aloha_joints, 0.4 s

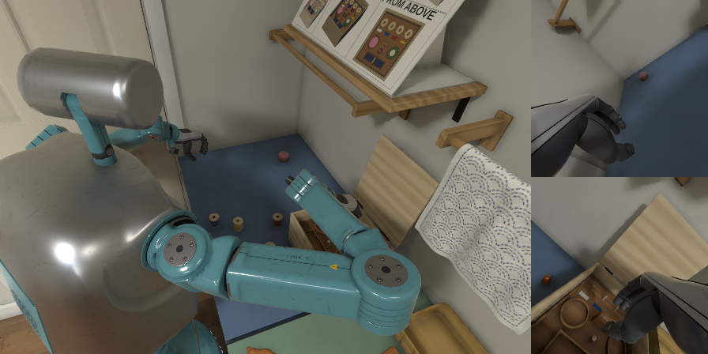R joints 124 70 -118 133 47 -84 99, 491 -341 146, 9 -6 -99, 85 -52 10, 32, tips 15 24 124, 21 70 126, 4 71 125. L joints 36 46 -29 137 24 -88 47, 493 221 105, 18 -2 -98, -98 6 -18, 28, tips 15 -25 124, 21 -68 125, 4 -68 125. Torso joints 209. Base. Camera -71 -524 807, 59 46 -67, 62 -78 2
[0.631, 0.808, -0.510, 2.390, 0.420, -1.537, 0.825, 0.29, 0.015, -0.025, 0.124, 0.021, -0.068, 0.125, 0.004, -0.068, 0.125, 2.163, 1.221, -2.055, 2.323, 0.820, -1.472, 1.729, 0.33, 0.015, 0.024, 0.124, 0.021, 0.070, 0.126, 0.004, 0.071, 0.125, 0.209, 0.000, 0.000, 0.000]

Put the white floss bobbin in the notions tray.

[0.631, 0.808, -0.510, 2.391, 0.420, -1.538, 0.825, 0.29, 0.015, -0.025, 0.124, 0.021, -0.068, 0.125, 0.004, -0.068, 0.125, 2.172, 1.170, -2.026, 2.395, 0.772, -1.550, 1.792, 0.39, 0.015, 0.022, 0.124, 0.021, 0.073, 0.126, 0.004, 0.073, 0.125, 0.209, 0.000, 0.000, 0.000]
